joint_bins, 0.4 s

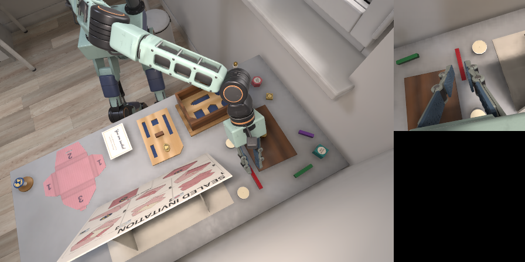R joints -24 70 52 50 106 -56 52, 656 508 71, 48 17 -86, 34 -94 0, 26. Torso joints 268. Base. Camera 810 380 748, -39 -5 -92, 10 99 -9

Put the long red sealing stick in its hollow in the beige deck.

125 134 127 122 127 130 127 49 128 128 128 128
